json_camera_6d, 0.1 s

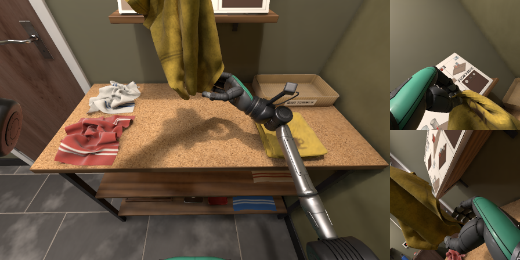R 28 -122 446, -98 3 -19, -12 -88 46, 43, tips 15 18 124, 21 76 125, 4 76 125, -12 77 122, -27 78 109. L -40 -310 233, 41 11 90, -45 89 9, 1, tips 15 -38 125, 21 -54 127, 4 -52 127, -12 -48 122, -28 -49 109. Base. Head 0 38. Camera 1256, 0 -68 -74
{"right": {"position": [0.028, -0.122, 0.446], "rotation": [0.152, -0.478, -0.865, -0.120, -0.878, 0.464], "gripper": 0.043, "thumb": [0.015, 0.018, 0.124], "index": [0.021, 0.076, 0.125], "middle": [0.004, 0.076, 0.125], "ring": [-0.012, 0.077, 0.122], "little": [-0.027, 0.078, 0.109]}, "left": {"position": [-0.040, -0.310, 0.233], "rotation": [0.794, 0.444, -0.415, -0.448, 0.889, 0.094], "gripper": 0.001, "thumb": [0.015, -0.038, 0.125], "index": [0.021, -0.054, 0.127], "middle": [0.004, -0.052, 0.127], "ring": [-0.012, -0.048, 0.122], "little": [-0.028, -0.049, 0.109]}, "base": [0.000, 0.000, 0.000], "head": [0.000, 0.661]}

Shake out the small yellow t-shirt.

{"right": {"position": [0.028, -0.122, 0.446], "rotation": [0.152, -0.478, -0.865, -0.120, -0.878, 0.464], "gripper": 0.035, "thumb": [0.015, 0.022, 0.124], "index": [0.021, 0.070, 0.125], "middle": [0.004, 0.072, 0.125], "ring": [-0.012, 0.072, 0.122], "little": [-0.027, 0.073, 0.109]}, "left": {"position": [-0.040, -0.310, 0.233], "rotation": [0.794, 0.444, -0.415, -0.448, 0.889, 0.094], "gripper": 0.000, "thumb": [0.020, -0.076, 0.107], "index": [0.019, -0.032, 0.116], "middle": [0.005, -0.039, 0.120], "ring": [-0.012, -0.048, 0.122], "little": [-0.028, -0.049, 0.109]}, "base": [0.000, 0.000, -0.001], "head": [-0.001, 0.661]}
